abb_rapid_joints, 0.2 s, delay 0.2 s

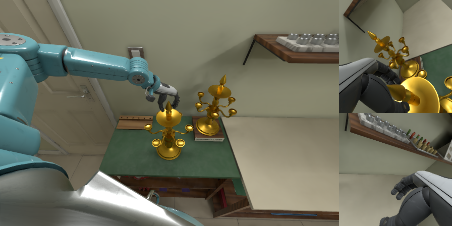R joints 84 63 -50 115 67 -103 67, 455 -332 583, 5 12 -99, 91 -41 0, 52, tips 15 13 124, 24 80 125, 6 80 125. L joints 105 58 -116 113 75 -40 28, 467 217 383, -1 0 -100, -83 56 1, 41, tips 15 -18 124, 24 -74 126, 7 -75 126. Torso joints 522. Base. Camera 91 34 780, 63 30 -72, 43 -90 0
T_ROB_R: MoveAbsJ [83.9,62.9,-49.6,114.9,66.6,-103.4,66.7], vmax, fine, tool0;
T_ROB_R: g_MoveTo 52.4;
T_ROB_R: Set_thumb [15.3,12.9,124.4];
T_ROB_R: Set_index [24.1,80.4,125.3];
T_ROB_R: Set_middle [5.9,80.0,125.2];
T_ROB_L: MoveAbsJ [105.1,58.1,-116.2,112.6,74.7,-40.2,28.0], vmax, fine, tool0;
T_ROB_L: g_MoveTo 41.4;
T_ROB_L: Set_thumb [15.0,-18.4,124.3];
T_ROB_L: Set_index [23.7,-74.5,125.7];
T_ROB_L: Set_middle [6.7,-75.1,125.7];
Set_torso [521.9];
Set_base [0.0,0.0,0.0];

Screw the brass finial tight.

T_ROB_R: MoveAbsJ [83.8,62.9,-49.6,114.8,66.6,-103.4,66.6], vmax, fine, tool0;
T_ROB_R: g_MoveTo 52.3;
T_ROB_R: Set_thumb [15.4,12.8,124.4];
T_ROB_R: Set_index [24.1,80.6,125.3];
T_ROB_R: Set_middle [5.9,79.6,125.1];
T_ROB_L: MoveAbsJ [101.0,50.0,-110.7,119.5,51.2,-71.1,88.5], vmax, fine, tool0;
T_ROB_L: g_MoveTo 41.1;
T_ROB_L: Set_thumb [15.4,-17.9,124.2];
T_ROB_L: Set_index [23.7,-74.3,125.8];
Set_base [-0.2,0.2,0.0];
